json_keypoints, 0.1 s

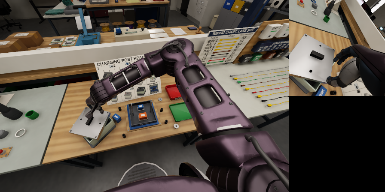R 437 148 194, -1 -1 -100, 68 73 -1, 40, tips 13 13 104, 20 66 105, 6 66 105, -8 34 55, -18 33 50. Base. Head -13 52. Camera 125 -18 642, 61 -14 -78, -22 -98 0
{"arm": {"points": [437.8, 149.0, 314.2, 416.6, 125.6, 194.5, 457.6, 169.9, 193.8], "thumb": [12.8, 13.0, 104.1], "index": [19.9, 66.0, 105.4], "middle": [5.5, 66.1, 104.8], "ring": [-8.0, 33.6, 55.4], "little": [-18.2, 33.0, 49.7]}, "base": [0.0, 0.0, 0.000], "head": [-0.221, 0.899]}

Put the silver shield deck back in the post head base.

{"arm": {"points": [438.5, 192.6, 297.9, 421.1, 167.2, 178.0, 454.9, 217.6, 177.8], "thumb": [12.9, 13.2, 104.1], "index": [19.9, 65.8, 105.4], "ring": [-8.0, 33.6, 55.5], "little": [-17.9, 33.1, 49.0]}, "base": [0.1, -0.1, 0.000]}
